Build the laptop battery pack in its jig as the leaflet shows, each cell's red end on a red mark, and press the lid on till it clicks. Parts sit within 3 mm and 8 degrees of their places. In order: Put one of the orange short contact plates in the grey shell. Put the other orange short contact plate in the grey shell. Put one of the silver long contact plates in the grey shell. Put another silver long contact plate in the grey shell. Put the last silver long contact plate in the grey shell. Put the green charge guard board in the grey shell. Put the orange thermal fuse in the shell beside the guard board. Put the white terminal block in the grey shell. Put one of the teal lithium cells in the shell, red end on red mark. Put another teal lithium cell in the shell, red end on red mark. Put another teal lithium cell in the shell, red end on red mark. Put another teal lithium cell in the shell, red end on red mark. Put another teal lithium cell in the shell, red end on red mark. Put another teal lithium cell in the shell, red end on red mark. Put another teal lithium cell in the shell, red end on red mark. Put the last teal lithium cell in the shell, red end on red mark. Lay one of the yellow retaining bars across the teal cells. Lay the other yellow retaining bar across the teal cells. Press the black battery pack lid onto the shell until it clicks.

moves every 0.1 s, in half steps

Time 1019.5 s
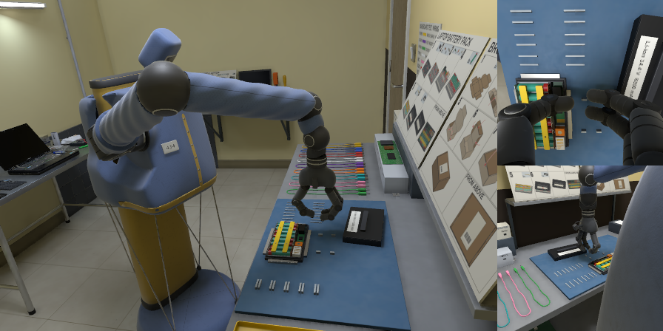C521 R544644500498600500595502468018t500479658i515519660m485519660e449525454

R616498500498508497500e580516558
R612498497498508497500e576520560
R605498497499506498500e572522561
R590502500499504498500
R574506501498504497500
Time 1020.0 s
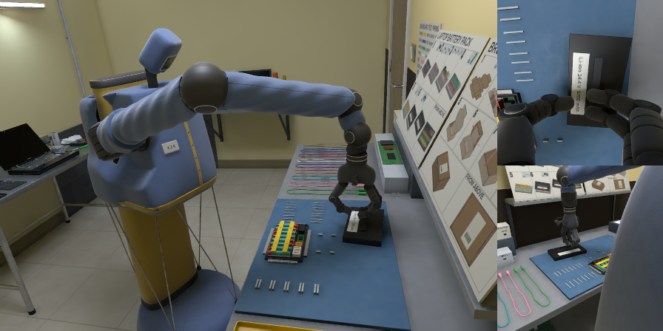C521 R572645499498600500593502462018t500479658i515519660m485519660e469529471

R552510500
R529514501
R511512502
hold
R499498503
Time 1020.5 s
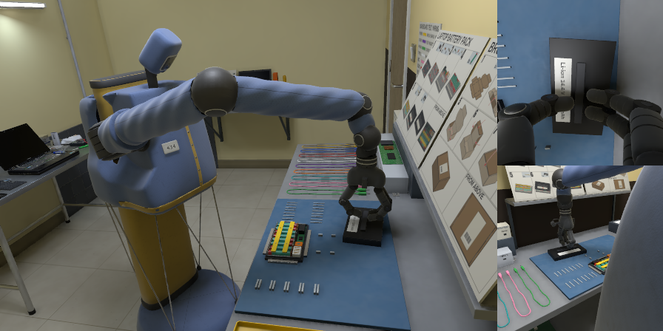C521 R578648499499600500592501462018t500479658i515519660m485519660e474533476

hold
hold
R500506504
R503512508498500501500
R502514506
R500512504t500505500i500496500m500495500
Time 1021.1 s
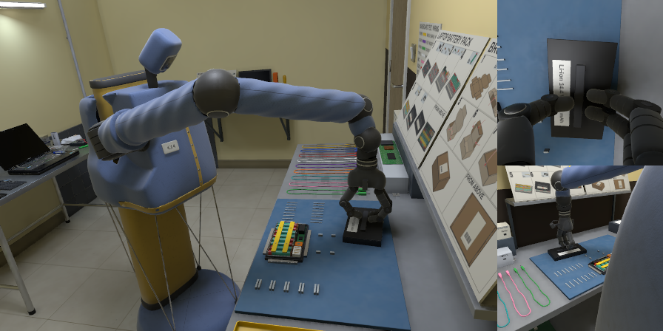C521 R578650500499600499592501462018t500479658i515519660m485519660e475534476

Ri500495500
Rt500505500i500495500m500495500
R499498503t500499500i500495500m500495500
Ri500495500m500499500
Rt500501499i500499499m500498499
Rt500503498i500499498m500498498
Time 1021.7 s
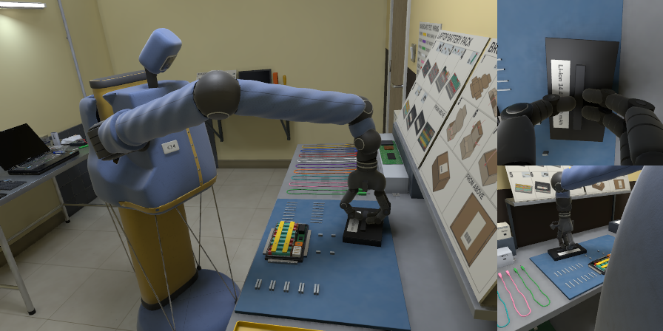C521 R578651500499600499592501462009t500482659i515513660m485513660e476535476

R498496504
R499494503t500504499i500498499m500497499
R499492503t500505498i500497499
R499490503m500496498
R499488503t500505497i500496498
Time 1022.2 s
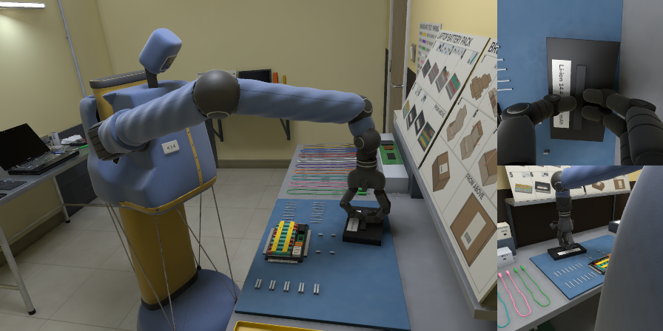C521 R578650500499600499592501462009t500483659i515514660m485514660e475535476

R499486503t500506497i500495498m500495497
R499482503m500494497e502492506
R498476501e500486507
R491464501500498500500t500508496i500494498m500493497
R480454498
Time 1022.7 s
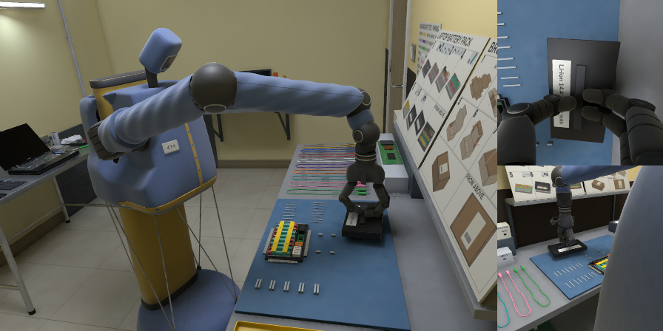C521 R577645500499600499593500462008t500482659i515513660m485513660e474530476

R455458496500498500500
R428470491500496500500
R408482485500496500500e435478442
R395490484501494502500e427480437
R392496486501492502500e425488438
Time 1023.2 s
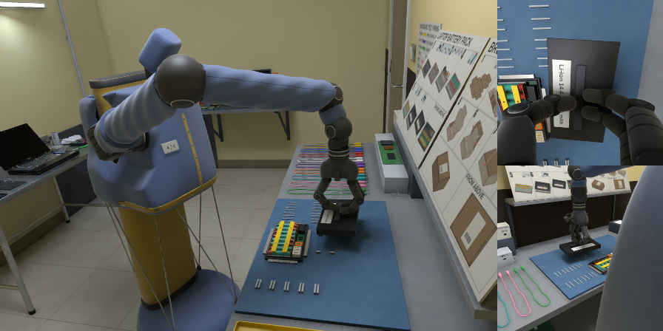C521 R554638496500600499594500467008t500483660i515513660m485513661e457523462

R393496485499492503500e425492441
R390498484500492504500e424494444
R393498485502494503500e422494448
R400500485501494502500e425498453
R412502488499496503500t500509494e438502461
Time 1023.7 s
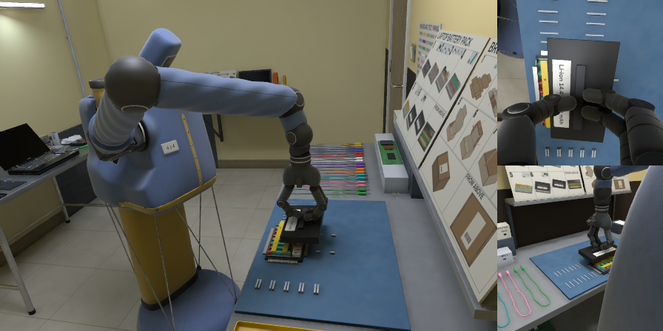C521 R526639491500600499596500473008t500483660i515513660m485513661e435520447

R430508490500496504500e453506471
R446514494e466510477
R467516497
R484514501
R494508502
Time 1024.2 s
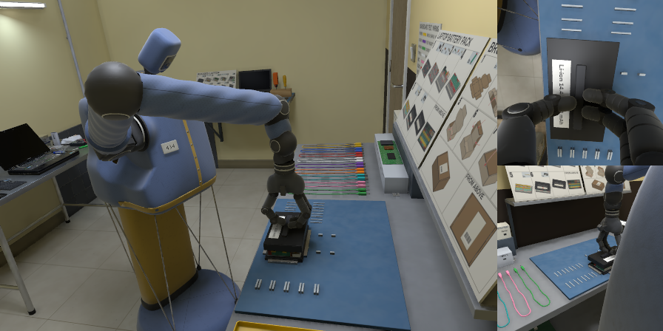C521 R516643489498600499597501474008t500483659i515513661m485513661e426521442

hold
hold
hold
R501500502
R500504500
R498506501
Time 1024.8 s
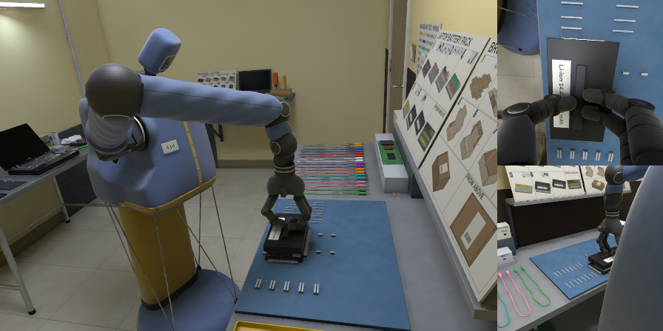C521 R516644489498600499597502474008t500483659i515513661m485513661e426522441

R498506501
R498508501
R499508503
R499508503
R499506503
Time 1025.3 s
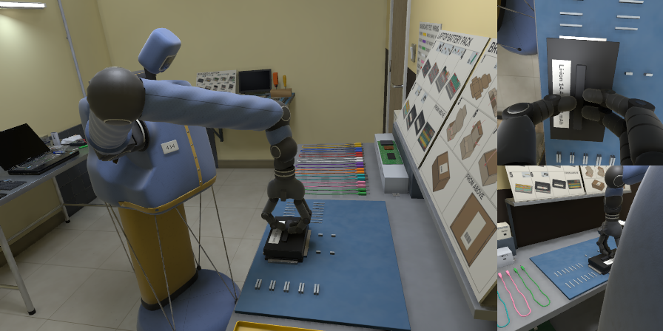C521 R516647489498600499597502474008t500483659i515513661m485513661e427524441

R499506503501500497500
R501506502
R501508502
R499508503
R499510503
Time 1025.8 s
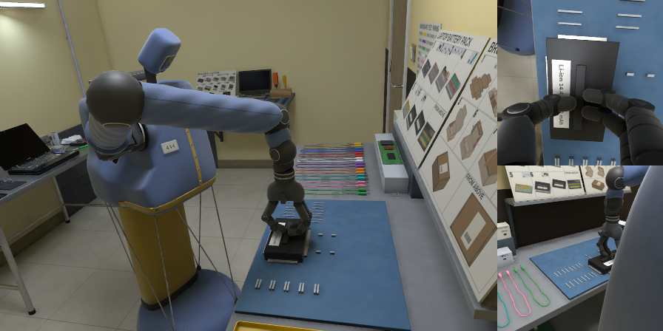C521 R516649489499600499597501474008t500483659i515514660m485514661e427526440

R499514503
R499518503
R499522503e507510500
R499524503
R498526501
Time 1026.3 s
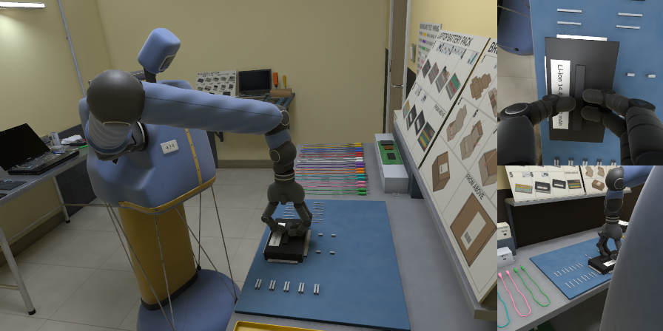C521 R516650489499600499597500474009t500481657i515513659m485513659e427526440

R499498503
Rt500510497i500494498
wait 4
R498498504
R498496504
R499494503
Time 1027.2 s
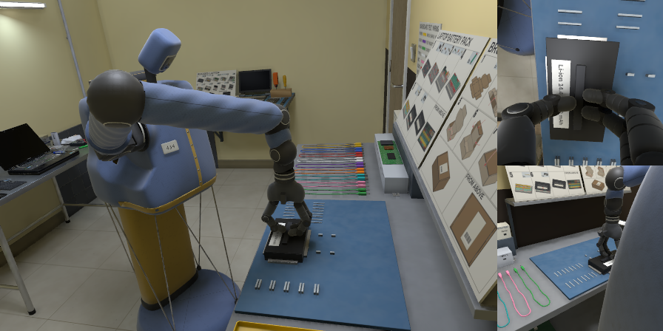C521 R516649489499600499597501474008t500482659i515513660m485513660e427526440

R499492503
hold
hold
R499496503
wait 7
Rt500508495m500493496
Rt500504497i500497498m500497498
Rt500499500i500501500m500501500
Rt500498500i500502500m500502500
Rt500497500i500503500m500503500
Rt500496500i500506500m500506500
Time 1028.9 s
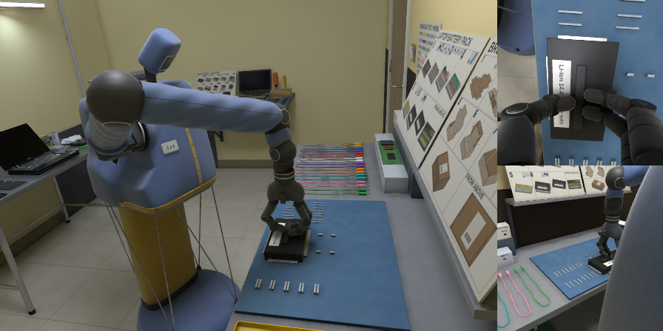C521 R516649489499600499597501474012t500481659i515516660m485516661e427525440

hold
Ri500503500
Rt500500499
hold
R499496503
R499492503m500500499
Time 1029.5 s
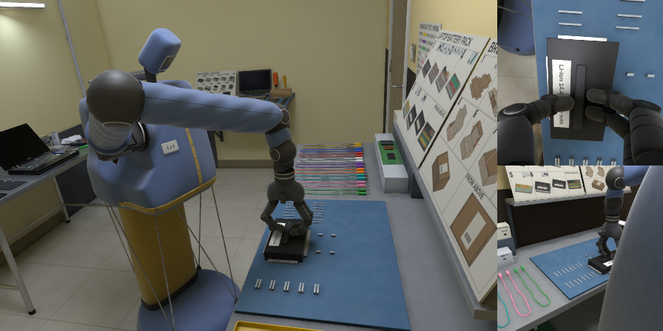C521 R516649489499600499597501474018t500479658i515519660m485520661e427525440

R499486503
R499474503t500493500i500507499m500507499
R499462503i500507500m500507500
R499446503i500506500
R496428505e483462511
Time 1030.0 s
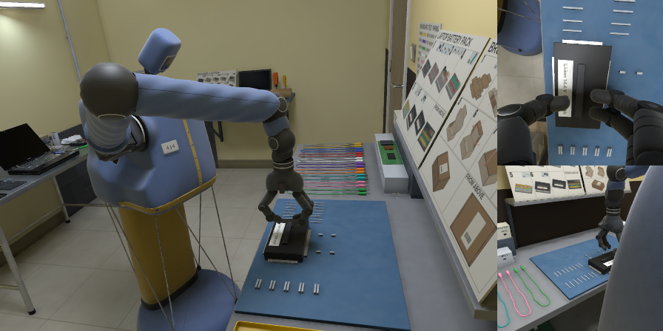C521 R515639489499600500597501474031t500472658i515526660m485526660e424521441

R485414507e473452513
R474406512e464452511
R469416510e459442517
R466432510e459432526
R471450511e469454518
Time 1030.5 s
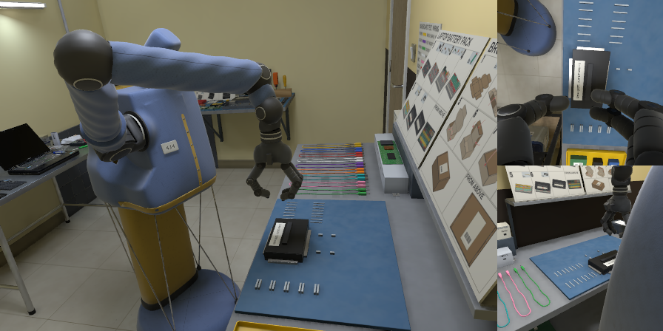C521 R508617491500600499597500474032t500472658i515526660m485526660e414505446

R481466507
R489482505
hold
hold
hold
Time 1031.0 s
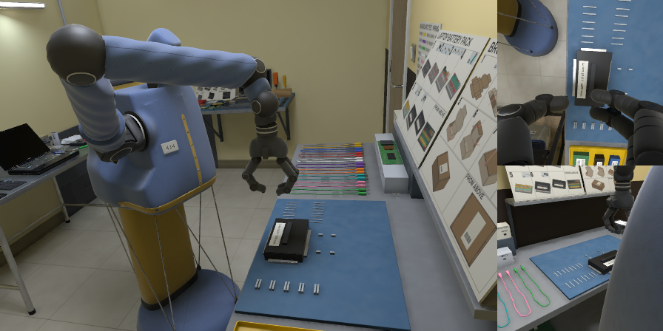C521 R506614491499600500597501474032t500472658i515526660m485526660e410502446

hold
hold
hold
hold
hold
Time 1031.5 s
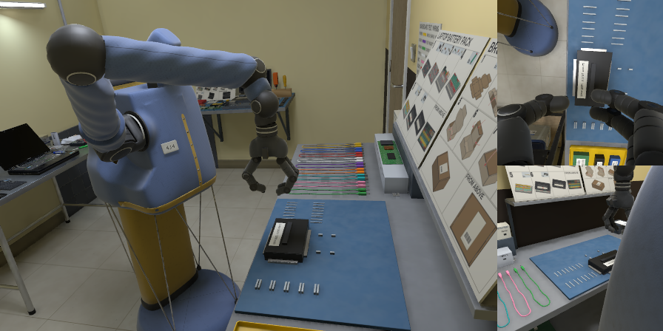C521 R506614491499600500597501474032t500472658i515526660m485526660e410502446

hold
hold
hold
hold
hold
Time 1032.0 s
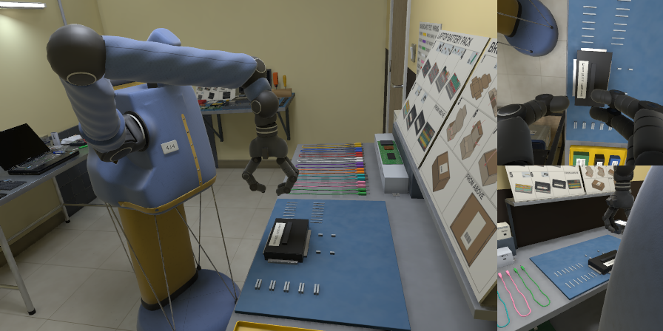C521 R506614491499600500597501474032t500472658i515526660m485526660e410502446

done
